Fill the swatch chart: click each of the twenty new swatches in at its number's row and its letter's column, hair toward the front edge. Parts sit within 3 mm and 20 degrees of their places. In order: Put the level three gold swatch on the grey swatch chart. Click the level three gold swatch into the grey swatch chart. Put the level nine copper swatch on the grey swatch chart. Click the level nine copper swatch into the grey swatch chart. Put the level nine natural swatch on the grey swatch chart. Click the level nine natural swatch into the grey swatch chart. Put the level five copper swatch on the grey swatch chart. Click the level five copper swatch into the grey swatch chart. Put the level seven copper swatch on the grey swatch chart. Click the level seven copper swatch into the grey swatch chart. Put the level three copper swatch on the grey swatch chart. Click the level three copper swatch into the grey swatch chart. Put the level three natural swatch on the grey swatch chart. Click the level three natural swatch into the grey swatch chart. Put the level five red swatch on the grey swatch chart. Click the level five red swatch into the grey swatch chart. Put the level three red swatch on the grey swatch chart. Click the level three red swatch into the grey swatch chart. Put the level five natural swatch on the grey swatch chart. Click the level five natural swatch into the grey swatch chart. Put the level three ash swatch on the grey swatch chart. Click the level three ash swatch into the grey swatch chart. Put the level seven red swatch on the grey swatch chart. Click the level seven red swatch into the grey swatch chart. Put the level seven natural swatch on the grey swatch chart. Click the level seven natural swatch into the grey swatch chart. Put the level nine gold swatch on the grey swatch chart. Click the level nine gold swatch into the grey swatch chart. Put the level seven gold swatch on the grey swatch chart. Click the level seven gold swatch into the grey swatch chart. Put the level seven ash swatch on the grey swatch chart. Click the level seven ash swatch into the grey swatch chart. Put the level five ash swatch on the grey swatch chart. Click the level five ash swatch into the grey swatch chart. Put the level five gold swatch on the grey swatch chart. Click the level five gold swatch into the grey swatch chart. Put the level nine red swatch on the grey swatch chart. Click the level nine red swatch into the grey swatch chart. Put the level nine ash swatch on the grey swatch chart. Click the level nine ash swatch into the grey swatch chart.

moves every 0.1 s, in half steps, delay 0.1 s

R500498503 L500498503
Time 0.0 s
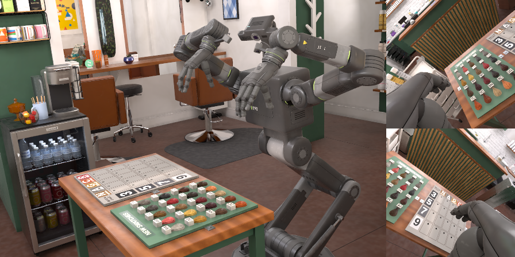C514 R494562638500600500413500452096t515488623i521606624m504606625r487607622l472604602e484532721 L535569558500600500587500548096t515512623i521394624m504394625r487393622l472396602e628548584

Rm500498500
Ri498500500m500481499r500489501l500498501
Ri496500500m500456485r500458494l502476507
Ri495500500m502444462r502436467l506446496
Rm502457456r503447447l507438468
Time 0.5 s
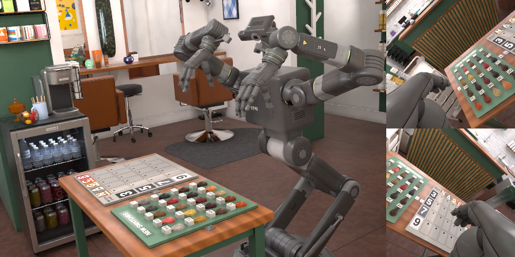C514 R494562638500600500413500452081t515488623i518606624m504563611r488565615l474579609e484532721 L535569558500600500587500548096t515512623i521394624m504394625r487393622l472396602e628548584

Ri498500500m502481467r502475452l504460454
Rm501495486
Rm500498493l501500485
Rm500500495r500500498l501500497
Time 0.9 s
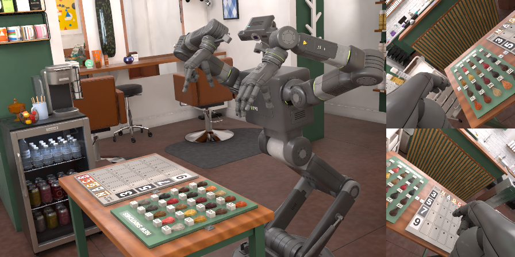C514 R494562638500600500413500452071t515488623i516605624m506543578r490540567l478539564e484532721 L535569558500600500587500548096t515512623i521394624m504394625r487393622l472396602e628548584

Rl501500498
R504500502497500497500
R510504499496500493500l501500498
R516508497495498486500l500500498e498502501
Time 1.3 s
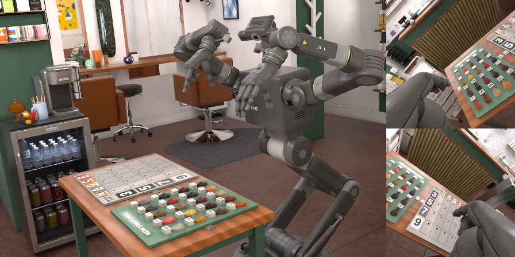C514 R495562638502600499413502452072t515488623i516605624m506544574r490540567l479539562e483532721 L535569558500600500587500548096t515512623i521394624m504394625r487393622l472396602e628548584

R522512494493498480500e497500505
R529512490490498471500e495502507
R538512488488498465500e492506507
R545512487487500458500e491508508
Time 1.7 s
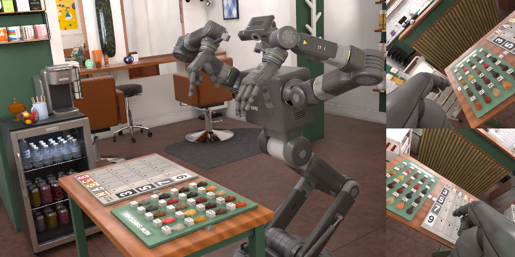C514 R501565635521598494415515450072t515488623i516605624m506544574r490540567l478539560e482533723 L535569558500600500587500548096t515512623i521394624m504394625r487393622l472396602e628548584

R551508485485502452500e489508509
R556502485484506445500e486510512
R561494484483508438500e485512513
R563482484482512431500e485514516
